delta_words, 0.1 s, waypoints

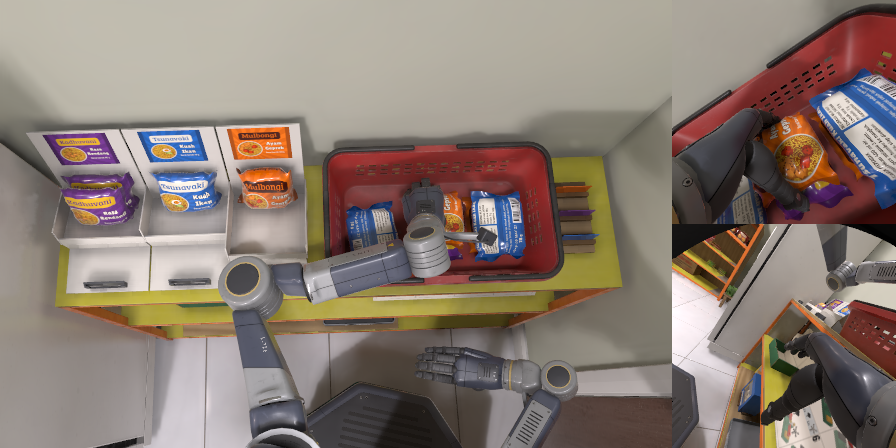R 224 1334 35, -49 87 8, -86 -50 12, 96, tips 15 -12 123, 21 106 124, 4 106 125, -13 107 122, -28 104 102. L 195 1184 335, 16 99 0, 2 0 -100, 96, tips 16 22 118, 21 -105 124, 4 -103 125, -13 -105 121, -28 -100 105. Base. Camera 2061, 0 96 26, 100 0 0

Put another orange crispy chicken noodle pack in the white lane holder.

R up 1 tipnear 1t500500500i500500500r500500500 L up 2 away 2t500507495i500508502m500506500r500511500l500504502 B500500500
